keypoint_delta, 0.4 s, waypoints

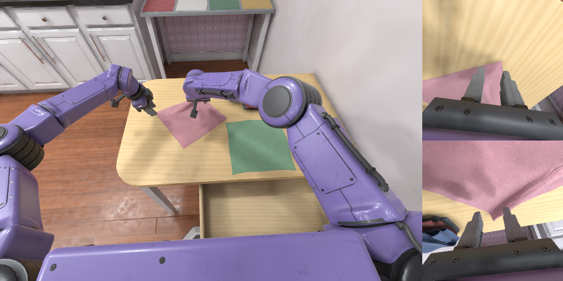R -52 570 573, -1 86 52, -100 0 -2, 38. L -258 576 522, 18 96 22, -26 -17 95, 31. Base. Head -3 58. Camera 1432, 0 85 53, 100 0 0

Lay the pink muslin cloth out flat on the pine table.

R540429502495521463484524436 L514447494467513481481505462
